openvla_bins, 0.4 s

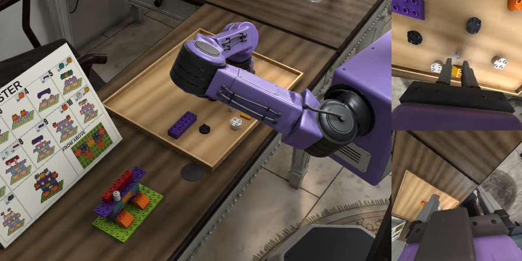R 304 -549 1629, 0 71 71, 98 -15 15, 94. L 111 -87 1516, 0 71 71, 53 -60 60, 25. Camera 1069, 0 -70 -71

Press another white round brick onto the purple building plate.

128 128 128 128 128 128 255 128 129 129 128 128 128 69
